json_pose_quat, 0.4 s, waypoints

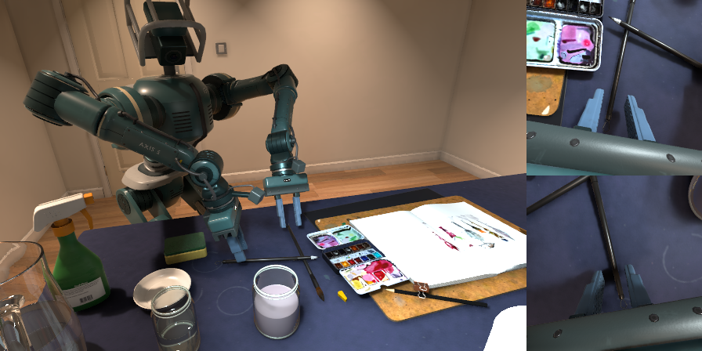R 517 -281 785, 21 15 -97, 53 -85 -2, 30. L 553 -119 784, 35 -35 -87, -71 -70 0, 31. Camera 884 -707 1207, -53 75 -40, 83 56 -4
{"right": {"position": [0.517, -0.281, 0.785], "rotation": [0.044, -0.953, -0.274, -0.124], "gripper": 0.030}, "left": {"position": [0.553, -0.119, 0.784], "rotation": [0.098, 0.893, -0.372, 0.235], "gripper": 0.031}}

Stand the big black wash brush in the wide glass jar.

{"right": {"position": [0.517, -0.281, 0.776]}, "left": {"position": [0.553, -0.120, 0.765]}}
